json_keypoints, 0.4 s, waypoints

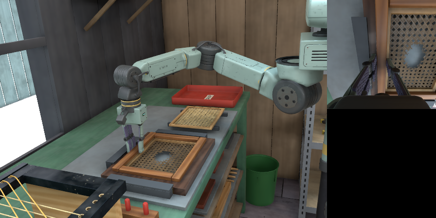R 718 177 54, 0 0 -100, -100 0 0, 23. Base. Camera 234 996 505, 39 -86 -32, -92 -39 -8
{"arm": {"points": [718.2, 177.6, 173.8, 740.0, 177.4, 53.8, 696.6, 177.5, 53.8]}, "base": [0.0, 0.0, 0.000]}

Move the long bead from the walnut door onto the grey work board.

{"arm": {"points": [717.9, 177.5, 205.7, 728.2, 177.5, 85.7, 708.2, 177.5, 85.7]}}
